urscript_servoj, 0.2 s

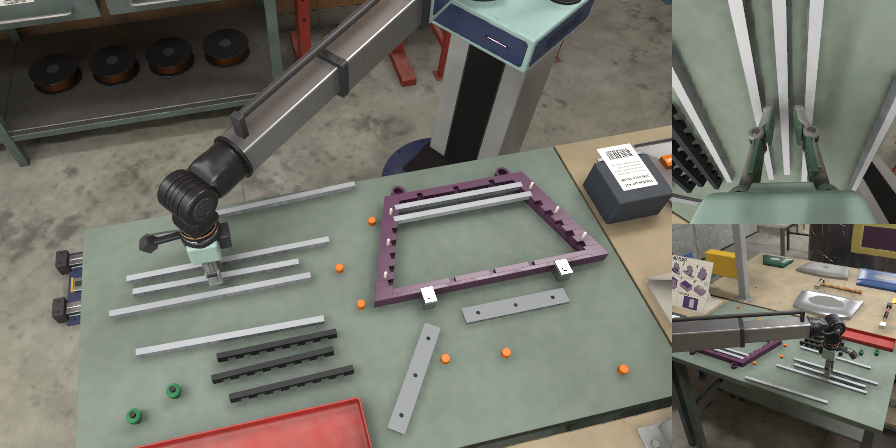R joints -5 86 226 220 0 -86 39, 950 83 36, 0 0 -100, -55 -83 0, 24. Torso joints 680. Base. Camera 1166 628 965, -40 -40 -82, -70 71 -1
servoj([-0.0929, 1.5084, 0.226, 0.220, -0.0043, -1.5080, 0.6773])
rq_move(191)
set_torso([0.680])
set_base([0.000, 0.000, 0.0000])

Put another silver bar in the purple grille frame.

servoj([-0.0929, 1.4897, 0.226, 0.220, -0.0043, -1.4886, 0.6774])
set_base([0.000, 0.000, 0.0001])
